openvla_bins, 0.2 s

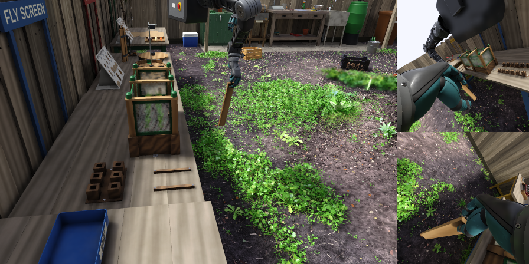R 205 -291 1740, -33 76 57, 39 66 -65, 5, tips 16 37 124, 24 57 125, 5 57 124, -10 43 56. L 244 -763 2083, -22 95 21, 32 -13 94, 41, tips 15 -19 124, 24 -74 125, 6 -75 125, -10 -41 66. Base. Camera 1481, 2 -88 -47

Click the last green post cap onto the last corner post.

128 128 128 128 128 128 0 128 128 128 128 128 128 128 129 129 128 128 128 128 128 128 128 128 128 109 128 128 128 128 128 128 128 128 128 128 128 128 128 128 152
